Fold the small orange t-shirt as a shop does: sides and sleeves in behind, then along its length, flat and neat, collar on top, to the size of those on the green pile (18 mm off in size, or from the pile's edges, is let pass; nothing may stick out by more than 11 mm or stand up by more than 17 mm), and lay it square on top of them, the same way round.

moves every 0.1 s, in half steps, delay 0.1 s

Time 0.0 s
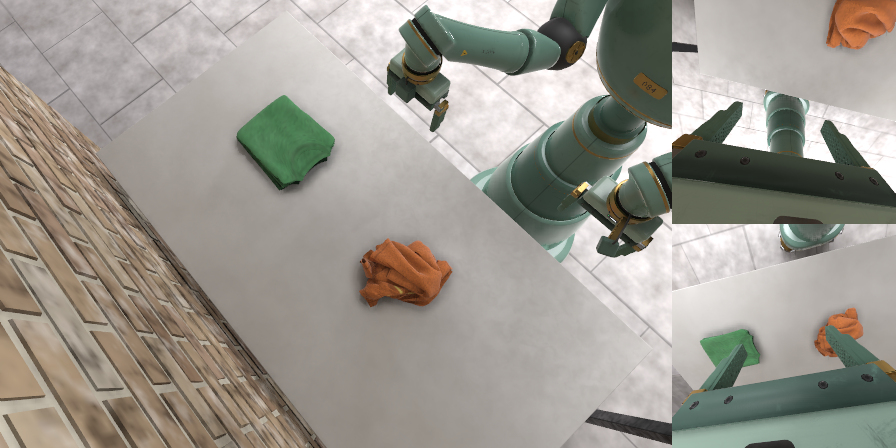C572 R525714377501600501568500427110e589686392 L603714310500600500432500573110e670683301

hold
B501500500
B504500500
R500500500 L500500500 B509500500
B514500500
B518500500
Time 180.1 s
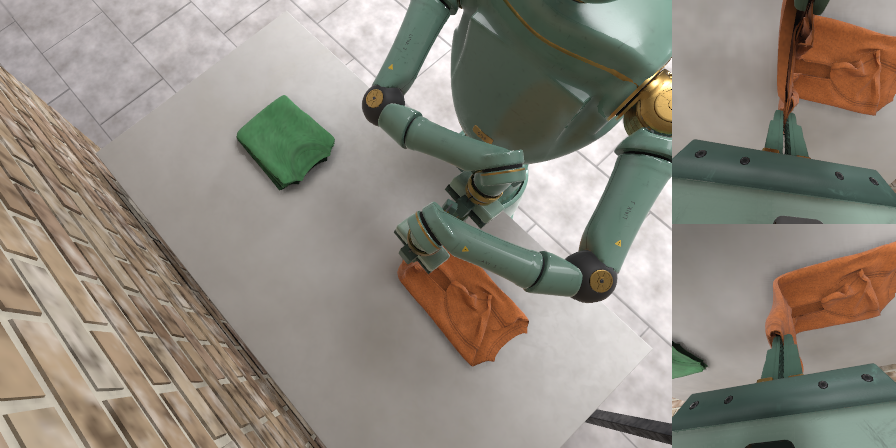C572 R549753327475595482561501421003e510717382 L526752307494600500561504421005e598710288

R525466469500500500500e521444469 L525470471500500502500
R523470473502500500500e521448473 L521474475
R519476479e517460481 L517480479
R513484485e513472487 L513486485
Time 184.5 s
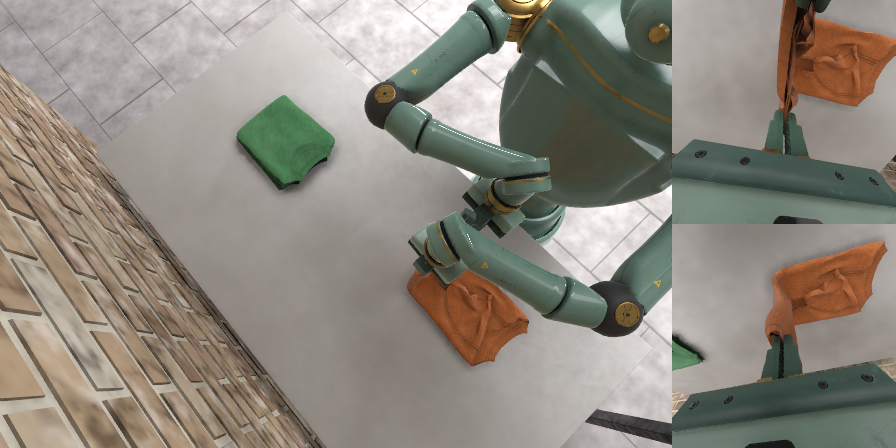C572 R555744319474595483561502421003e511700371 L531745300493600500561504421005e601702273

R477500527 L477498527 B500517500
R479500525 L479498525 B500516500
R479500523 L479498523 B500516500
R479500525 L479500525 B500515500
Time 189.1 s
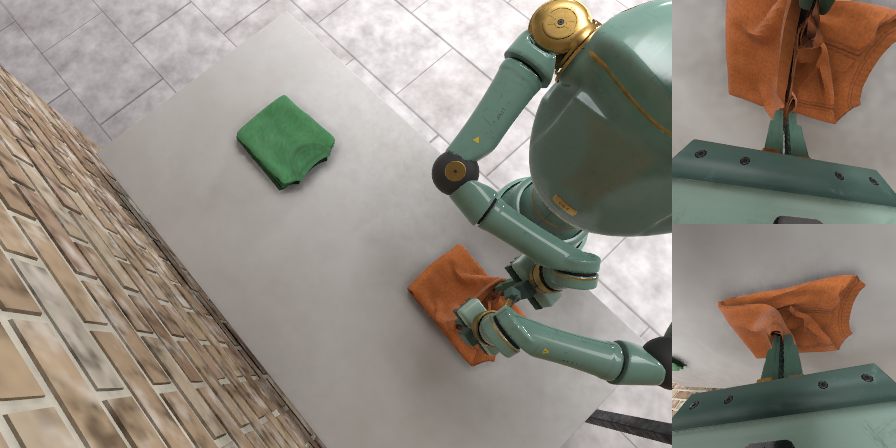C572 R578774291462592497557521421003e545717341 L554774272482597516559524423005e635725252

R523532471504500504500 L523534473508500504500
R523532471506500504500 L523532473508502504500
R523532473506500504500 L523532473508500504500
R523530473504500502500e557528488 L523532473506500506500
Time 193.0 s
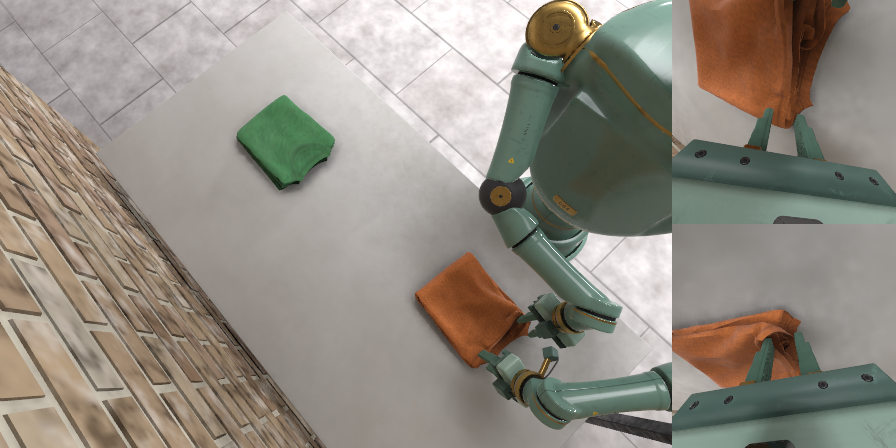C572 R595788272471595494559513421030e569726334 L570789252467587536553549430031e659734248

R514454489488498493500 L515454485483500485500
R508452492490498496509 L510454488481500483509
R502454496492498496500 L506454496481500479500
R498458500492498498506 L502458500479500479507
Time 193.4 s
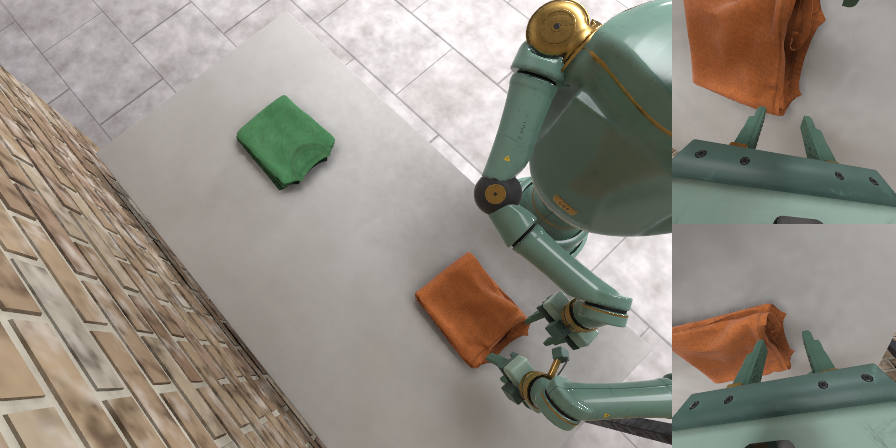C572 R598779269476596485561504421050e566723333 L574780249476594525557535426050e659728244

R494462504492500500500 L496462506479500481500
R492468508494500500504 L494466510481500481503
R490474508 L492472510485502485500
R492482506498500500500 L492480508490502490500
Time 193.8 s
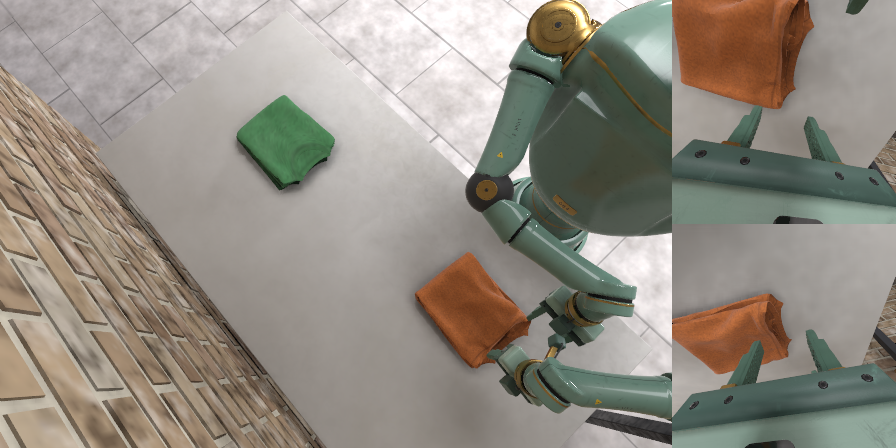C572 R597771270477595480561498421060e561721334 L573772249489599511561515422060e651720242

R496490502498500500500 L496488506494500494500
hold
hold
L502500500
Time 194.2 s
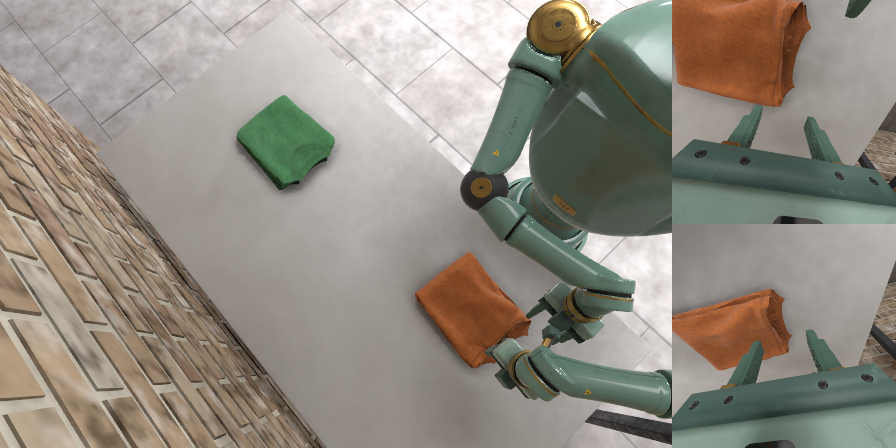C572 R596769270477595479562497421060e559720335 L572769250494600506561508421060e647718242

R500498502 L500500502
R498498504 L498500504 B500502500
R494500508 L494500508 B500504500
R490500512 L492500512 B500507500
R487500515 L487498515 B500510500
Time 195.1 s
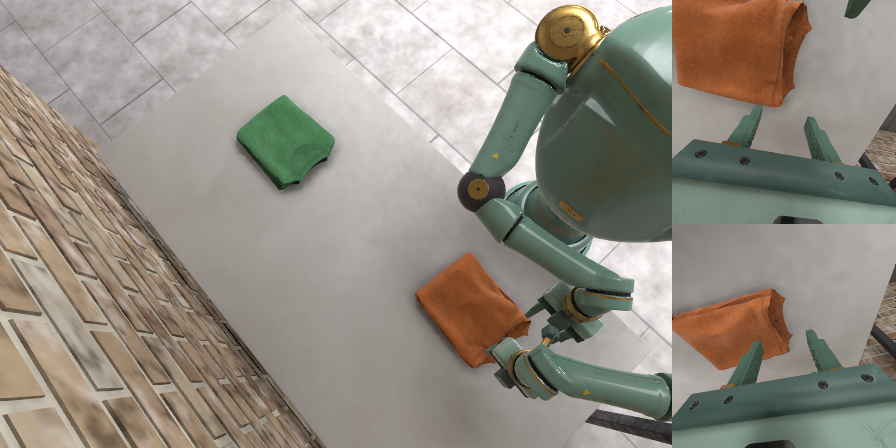C572 R596769271477595479562497421060e557721334 L572769250494600506561508421060e647718239

R481498521 L481498521 B500515500
R483498521 L481498521 B500514500
R485500519 L485500517 B500512500
R487500515 L487500515 B500509500
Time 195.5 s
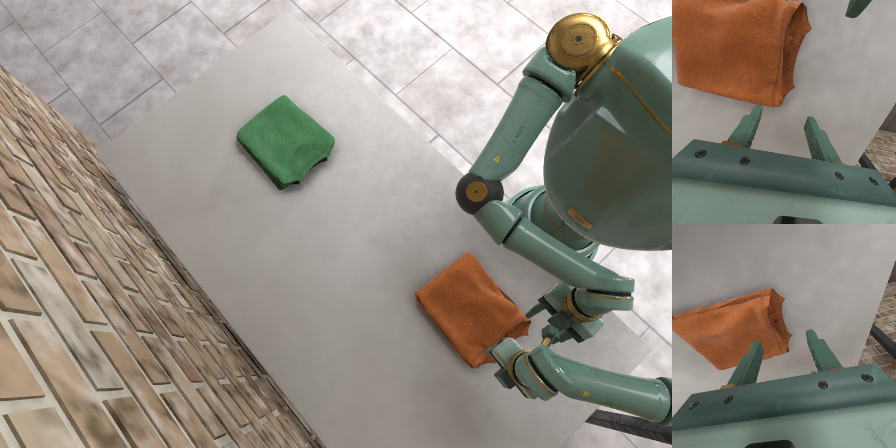C572 R596768271477595478562497421060e556721333 L572769250494600506561508421060e647718237

R490500512 L492498512 B500507500
L494498508
hold
hold
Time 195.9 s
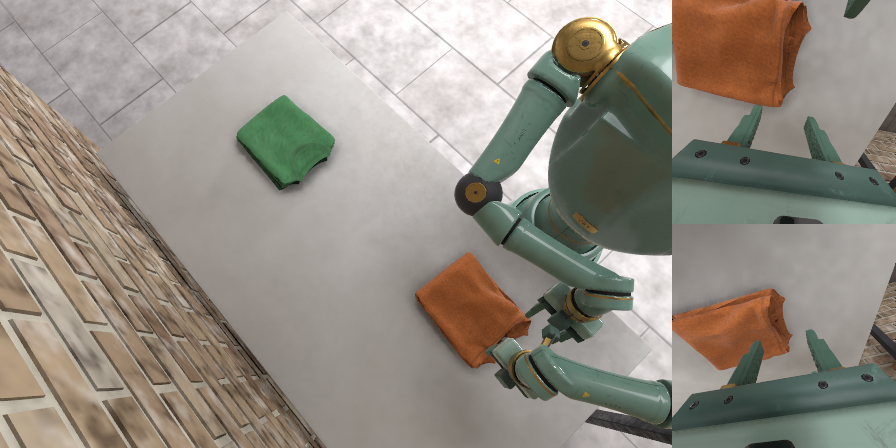C572 R596769271477595479562497421060e556721332 L572769250494600506561508421060e646718236

hold
L502498500
hold
hold
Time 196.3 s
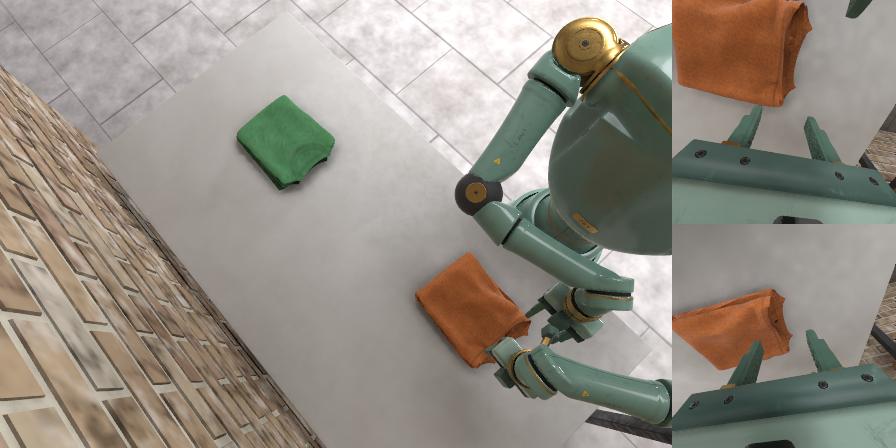C572 R596769271477595479562497421060e556721332 L572769251494600506561508421060e646718236

hold
R502506504504500498500 L496506500502500500497
R502514506510500498497 L494514500504500502494
R504522510516502497500 L490524502506500502500
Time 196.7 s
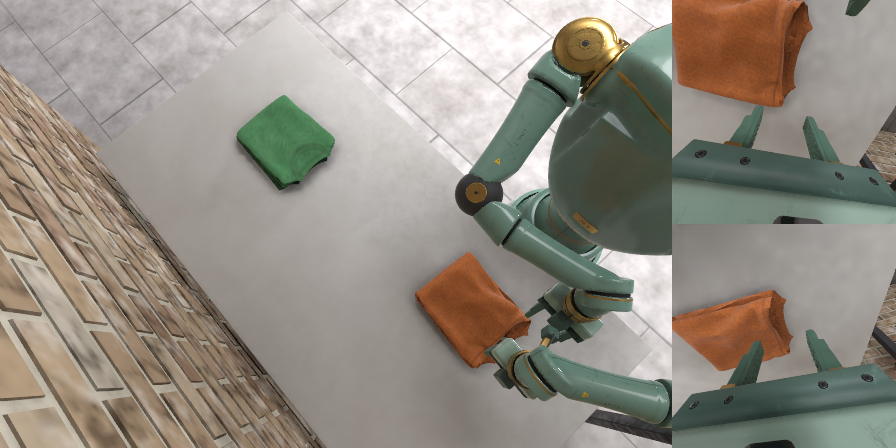C572 R596770271478596481562498421060e556721332 L571770250494600507561509421054e646718236

R505526512520502497500 L486530501506500504497
R505530512520502495500 L484532499508500504500
R503530512520502495496 L484530499508500504497
R503526512520502495500 L486528501506500502500
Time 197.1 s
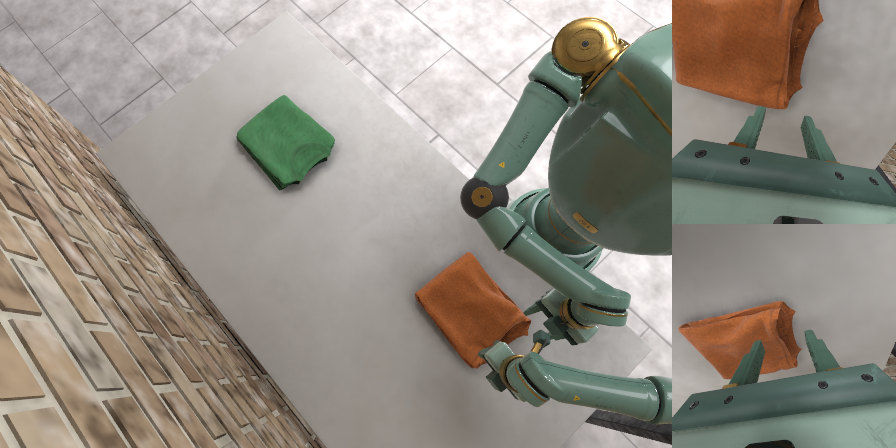C572 R596776273480598494561508421053e559722331 L568776250492599512561515422048e645722239

R504522510518502497500 L488526499504500502500
R504518508514502497500 L490520500504500504500
R504512506510502498500 L494514500504500502500
R502506504 L496506500502500502500
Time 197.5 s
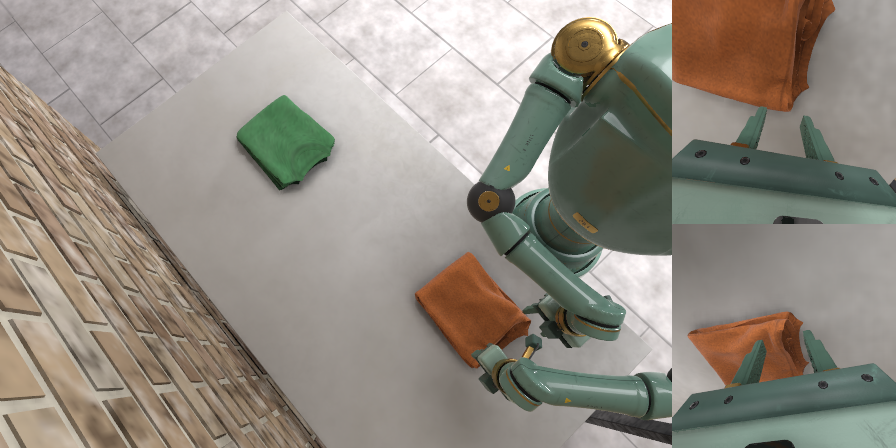C572 R597780275483598507560516421053e562723329 L566781250490598516560519423048e644725241

L500500500500500502497
hold
hold
hold
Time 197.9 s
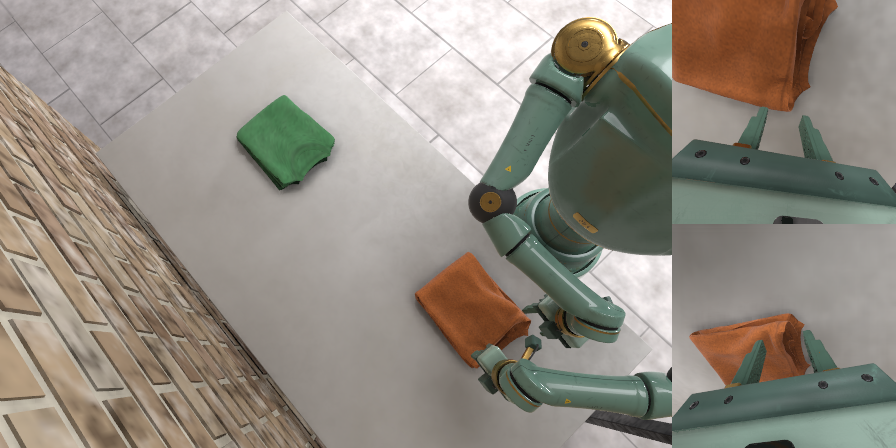C572 R597781275483598508560517421053e563723328 L566782250489598516560519423045e644725241

hold
R500508502 L500508502
R500518500 L500518502
R500530500 L500528502
R500536500 L500532500
R502540502 L500536500
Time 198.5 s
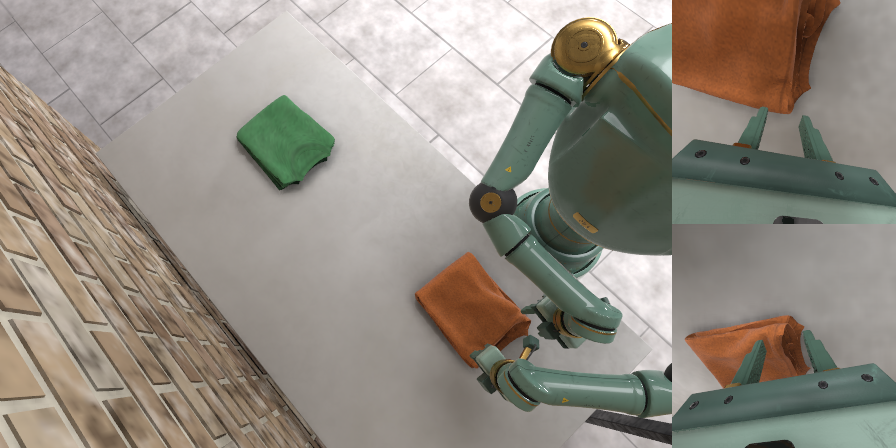C572 R597784275483598508559517421053e564725329 L566785250489598516560519423045e644727243

R500538500 L500536502500500500500
R500536500 L500534500
R500532500 L500530500
R502526500 L500522500
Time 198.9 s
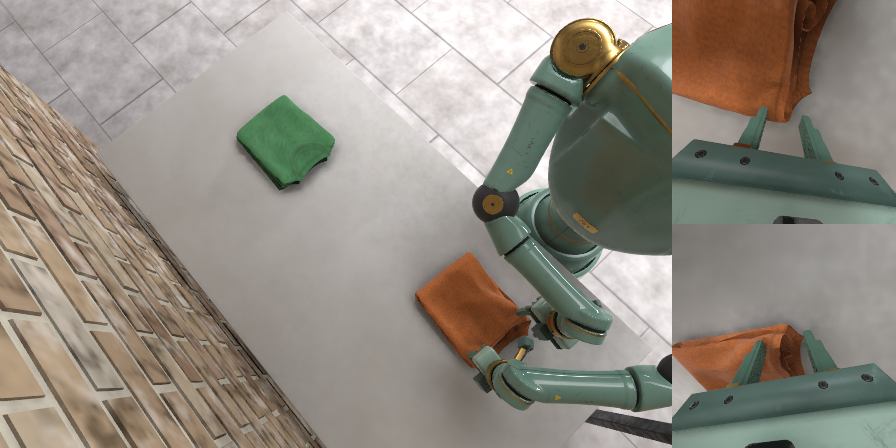C572 R597792275483598508559517421053e567729330 L566793250490598517560519423045e643729245

R500518500 L502516502
R500510502
L500502500
hold
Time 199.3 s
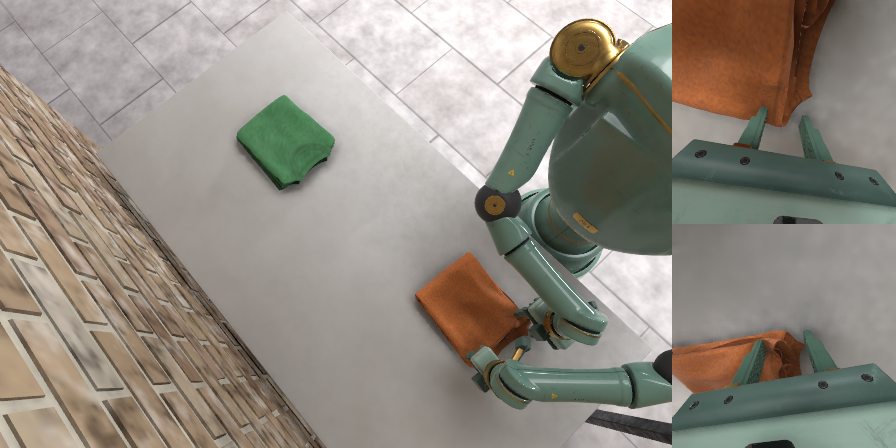C572 R597797275483598508559517421053e568731331 L566797250490598517560519423045e642731247

hold
hold
R500502502 L502502500
R500504502 L502504500
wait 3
R500504502502498500494 L500502502500500500497
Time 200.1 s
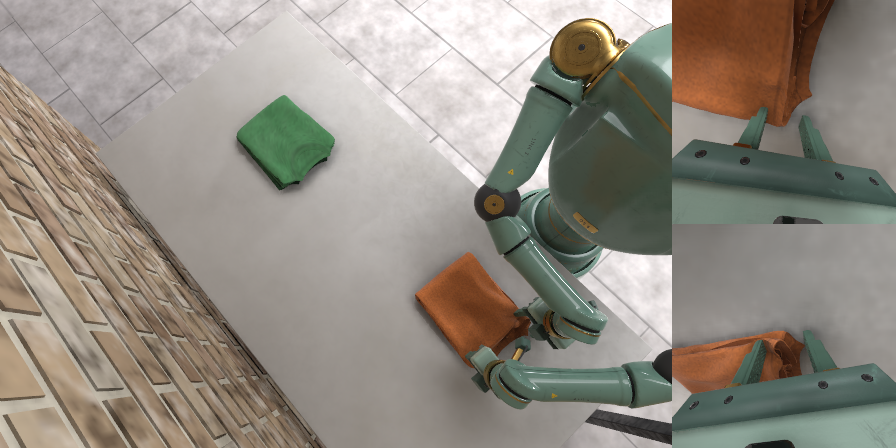C572 R597797275483598507559516421053e568731331 L566797250489598516560519423045e642731247

R498504504502498500489 L498502504500500500493
R496504506500500500500 L496502506
R494504508500500500493 L496502506500500500496
R494504508 L496502508
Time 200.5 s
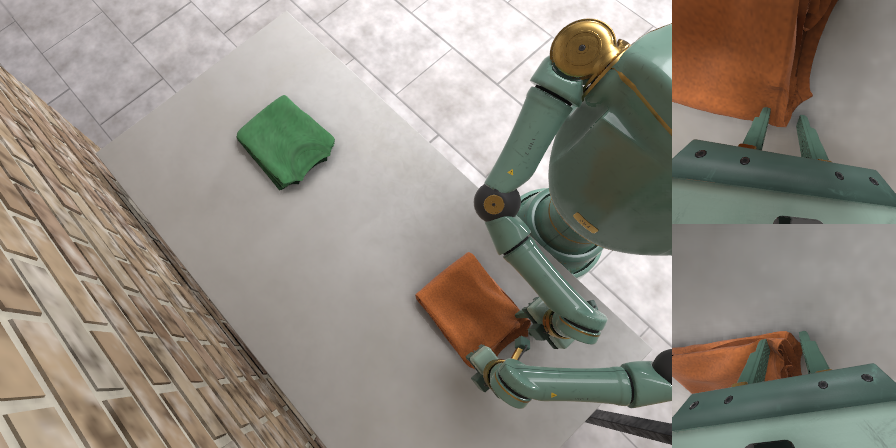C572 R597797276484598507560516422043e567731332 L565797250490598516561519423038e642731247

R496502508502500502496 L496502506502500500495
R496502508 L496502506504500502500
R496502506504500504494 L496500506504500504495
R494502506508500506500 L498500506506500504500
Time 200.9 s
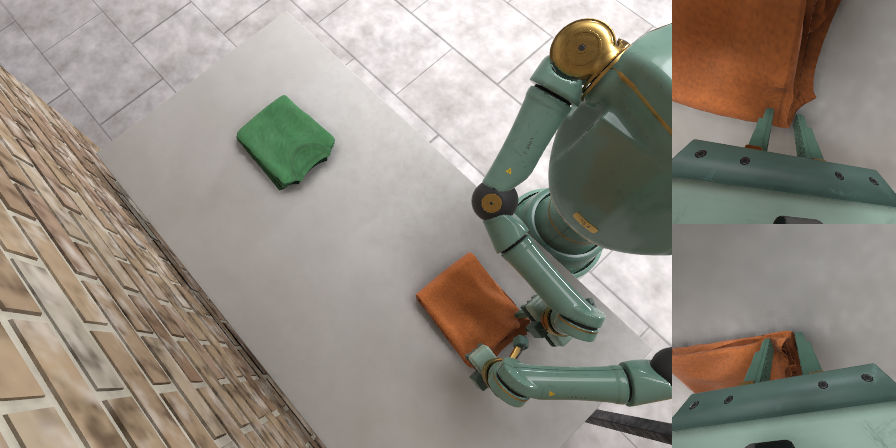C572 R596797277483598508560517422032e566731332 L565797251489598517561520423029e642731248

R494500506508502506495 L498500504506500506495
R494502506508502506500 L496500504506500506500
R496502506506500506495 L496500504506500506497
R496502506506500506500 L498500504506500504500
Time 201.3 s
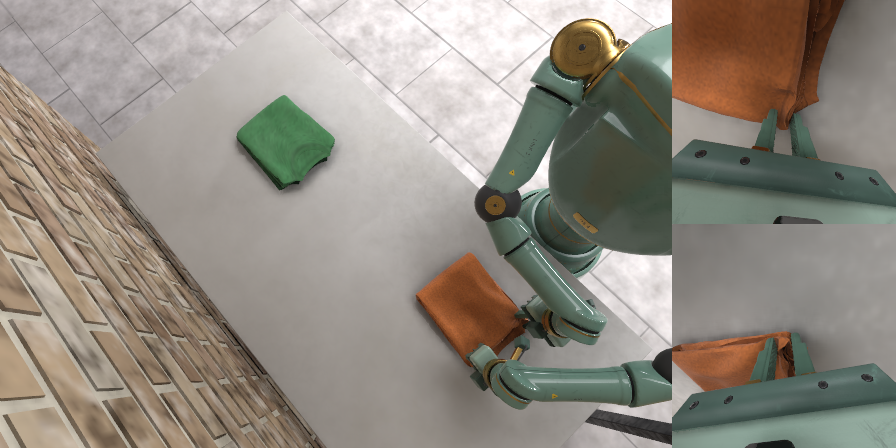C572 R595797278479597513559523422022e568730331 L564797252485597521560525424019e643732247

R496502506508500506494 L498502504506500504495
R496502506508500506500 L496502504506500506500
R496502506506500506500 L498502504506500506500
R496502504504500504500 L498502504
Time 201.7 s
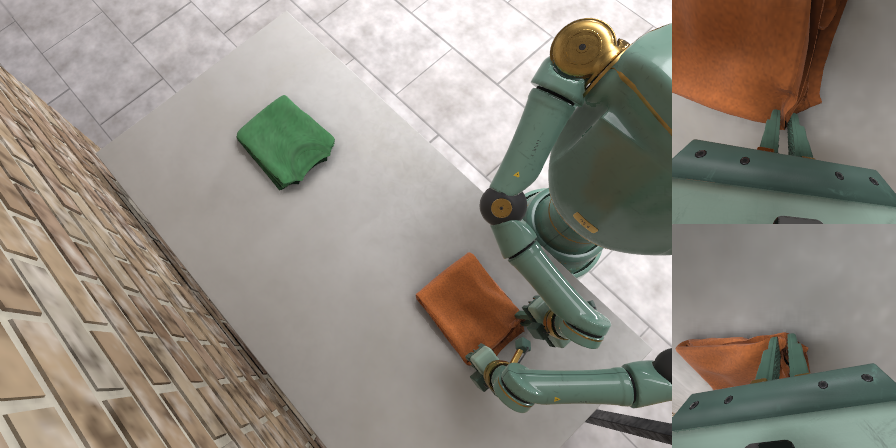C572 R595797279475595517558529424012e570730329 L563797253482595525559531425012e644733247

hold
hold
hold
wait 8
R498504504500502500495 L498502502500500500495
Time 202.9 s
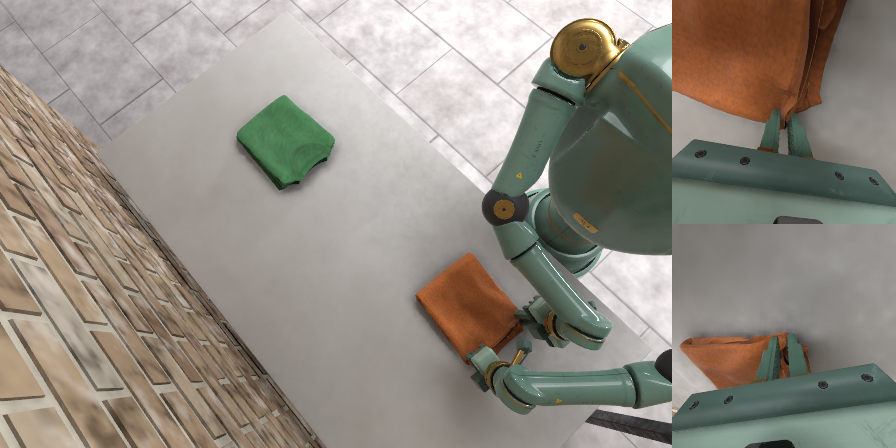C572 R594797279473594519557531424012e571729328 L563797253480594526558533426012e645733247

R496504506500502500494 L498504504500500500494
R496504506 L496504506
R496506504
hold
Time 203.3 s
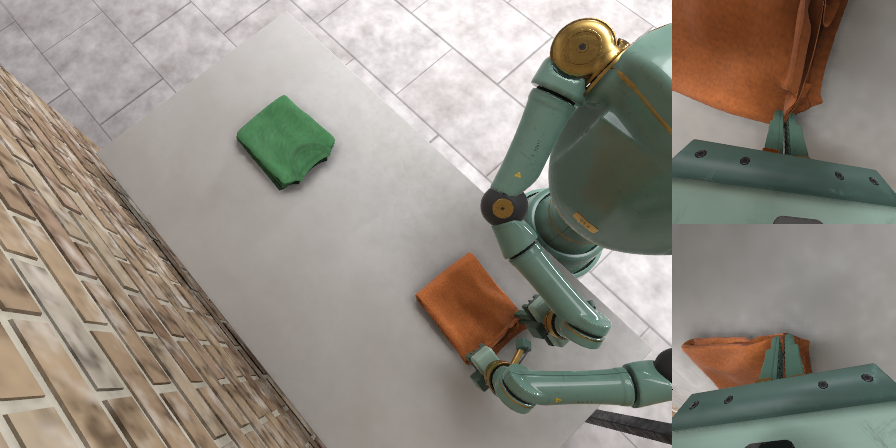C572 R594797280473594519557531424006e570729329 L563797254480594527558533426005e644733247

hold
R496506502500500500490
hold
hold
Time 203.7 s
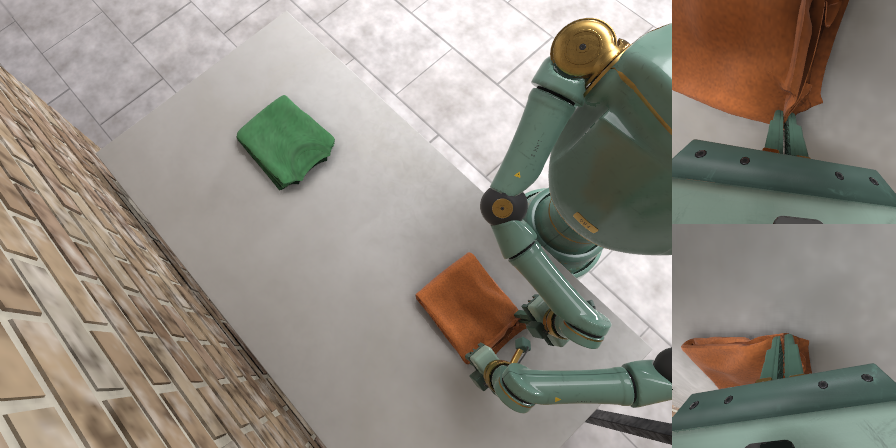C572 R594797280473594519557531424005e570729329 L563797254480594526558533426005e644733248

R498500502 L498498502
R496494504 L498492502
R496488504 L498486502
R498480502 L500480502
R500478502 L500478502
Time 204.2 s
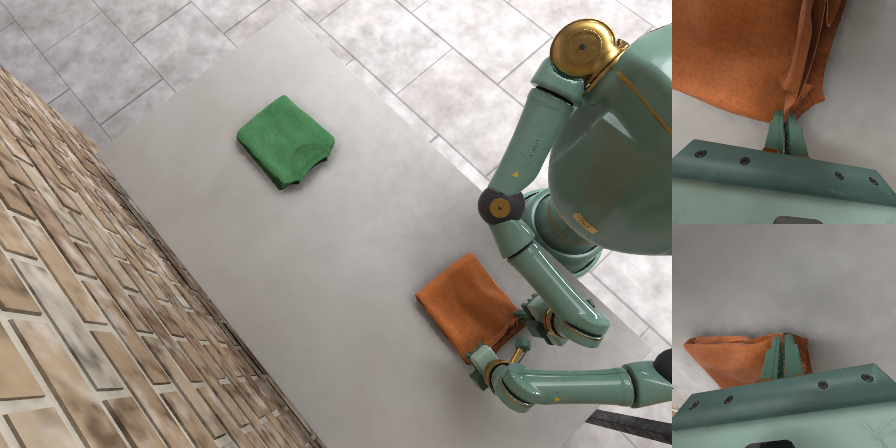C572 R593796280473595519557531424004e569729329 L562796254480594526558533426005e644733247

R500480502502500500500e496496500 L500480502
R500486502 L500484502
R500490500 L500488502
R500494500
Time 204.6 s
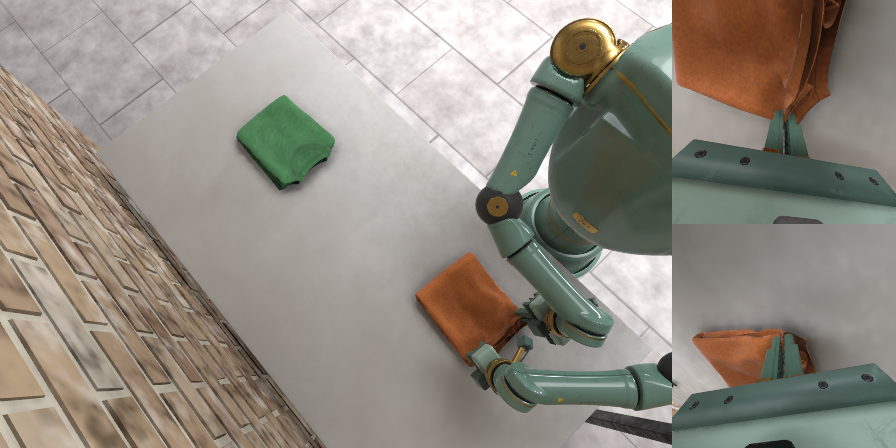C572 R593792280473594519557531424004e568728329 L562792255480594526558533425005e645732246

hold
hold
R502508500 L500506502
R502516500 L498512504
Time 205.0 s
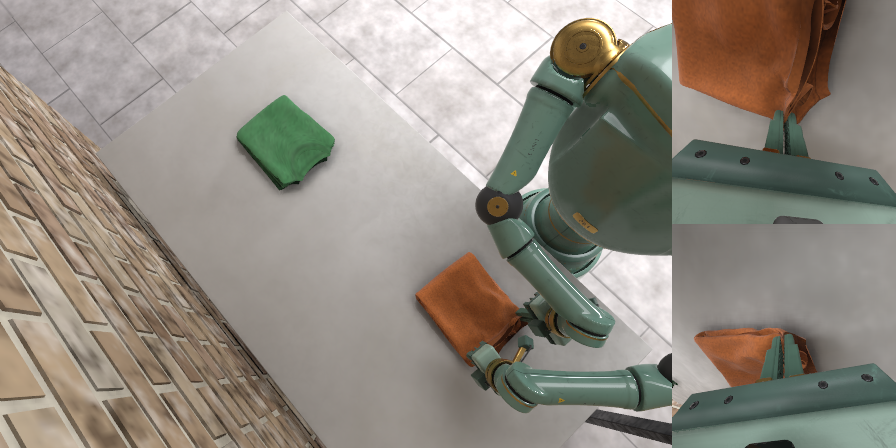C572 R593791280473594519557532424004e567727329 L562791255480594526558533426005e645731246

R502522500 L498518504
R502522500 L498518504
R502518500 L500516504
R502512500 L500510502
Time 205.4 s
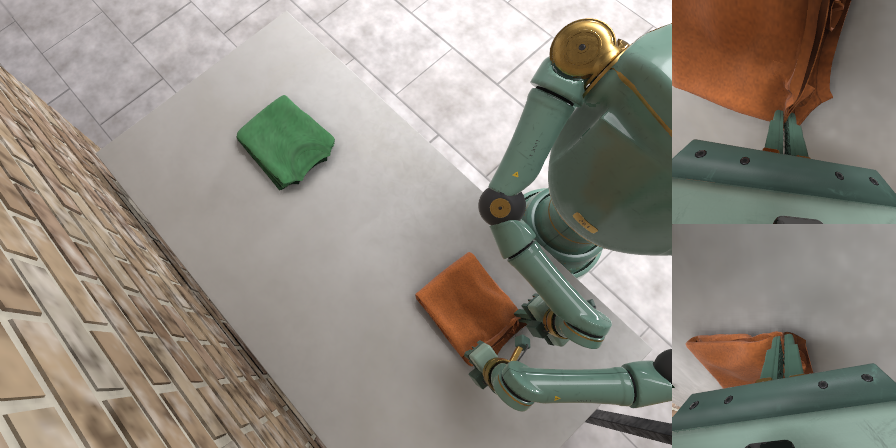C572 R594796280473594519557532424004e569729329 L562795255480594527558533426005e644733247

L500504502
R500504500500500500510 L500500500498500500508
R502504498498500500509 L502500498494500494500
R506502496498500498506 L504500494488500490506
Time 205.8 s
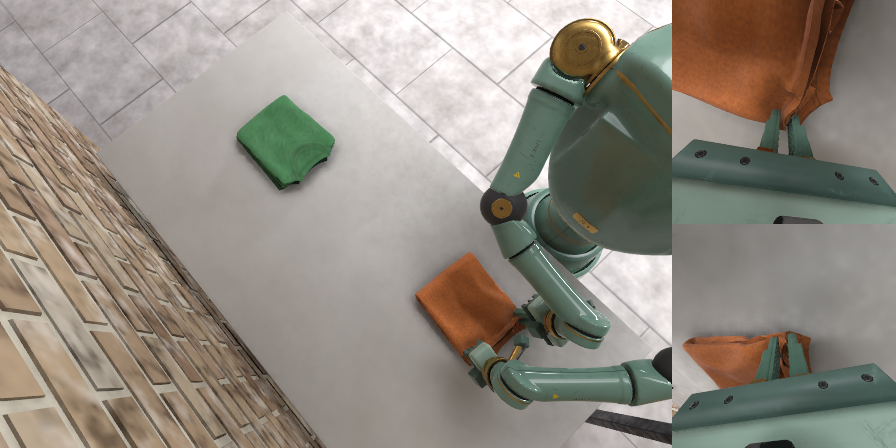C572 R594797280473594519557532424014e570730329 L562796255481595526558532425013e644733248

R506502494496500496500 L506500494487500487500
R506502494494500496508 L506500494487500487507
R506502494494500494500 L504498492487500487500
R506502496494500494504 L504498492488500490508
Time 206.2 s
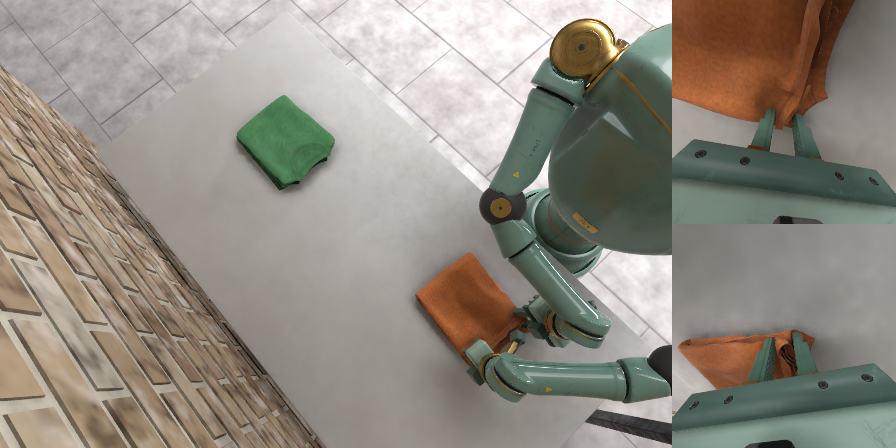C572 R595796279475595516558528423026e570730329 L563796254489598517560520423025e640731248

R504500496492500492500 L506496492488500490500
R504498496488498490510 L506496492488500492508
R506488494487498487500 L506490494490502492500
R504480494485500485507 L504486496492502492504
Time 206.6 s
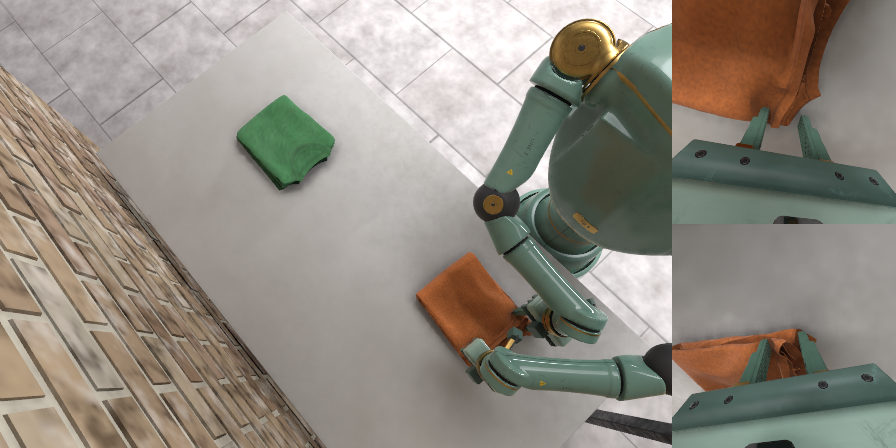C572 R596796278481598510560519422039e567731331 L564795252496600509561509422041e638729249

R502472496485500485500 L502478498492500494500
R498470502485498485500 L500476504494500494500
R492470508487498487500 L496476510494500494500
R486474511490500490500 L491478516
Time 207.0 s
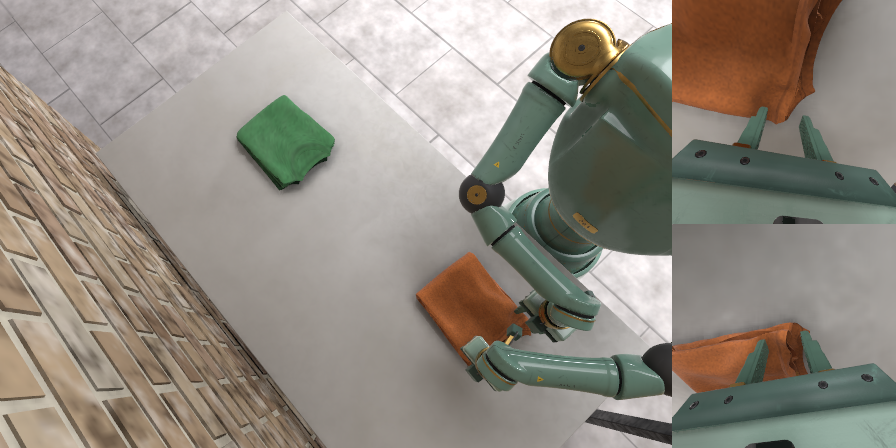C572 R596790277491600499561504421046e560731336 L564791252501600504561502421045e636727249

R483480513494500494500 L489480516498500498500
R485486513 L493486512
R492492508 L496494508
hold
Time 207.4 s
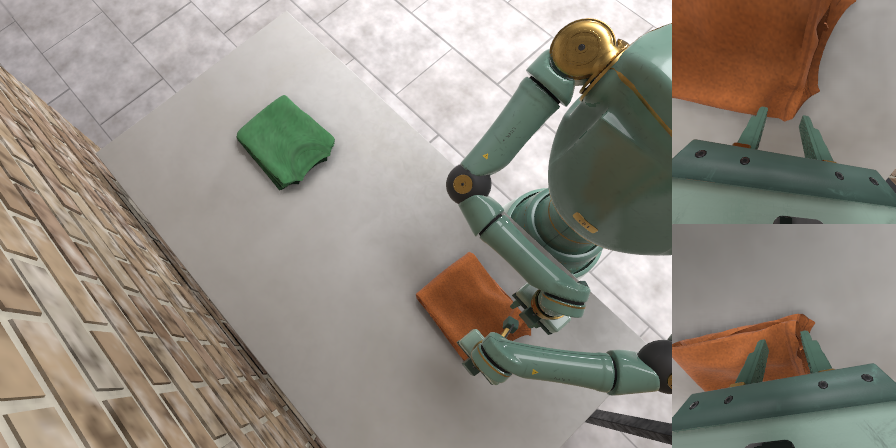C572 R592786280495600495562499421046e554731342 L562788255503600502561500421045e633725250

hold
hold
R498504504 L498504504
R496510508502500498500 L494510506
R493518512504500496500 L490516510498500502500
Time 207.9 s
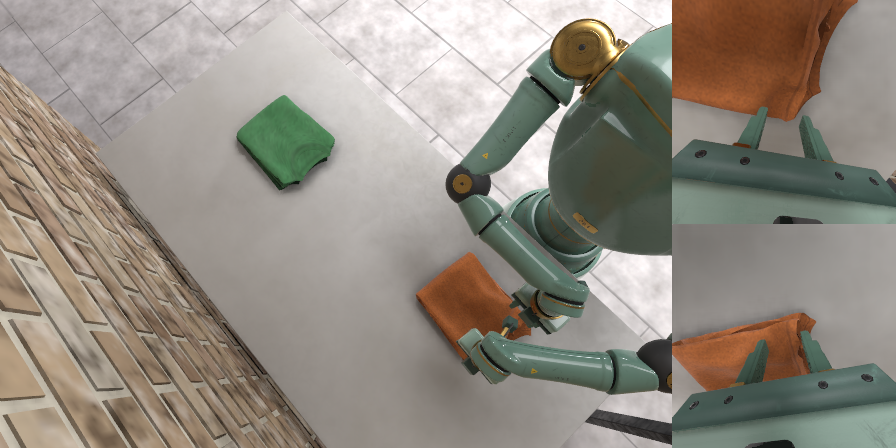C572 R592787280495600495562499421046e553731342 L562788255503600502561500421045e632725251

R493522512504500496500 L490520510
R496524508 L494522508498500502500
R498524506500500498500 L496522504
R500524504 L498520502
